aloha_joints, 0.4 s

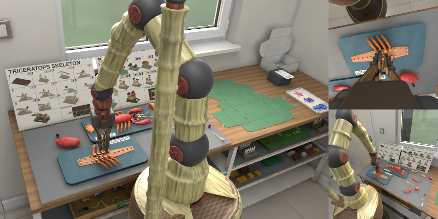R joints -4 5 37 112 0 25 -154, 454 31 104, 1 0 -100, 38 93 0, 6. Torso joints 208. Base. Camera -407 604 1000, 56 -61 -56, -69 -72 9
[-0.070, 0.093, 0.653, 1.949, -0.002, 0.436, -2.680, 0.05, 0.208, 0.000, 0.000, 0.000]

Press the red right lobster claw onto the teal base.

[0.190, 0.034, 0.672, 2.023, -0.001, 0.406, -2.466, 0.20, 0.208, 0.000, 0.000, 0.000]
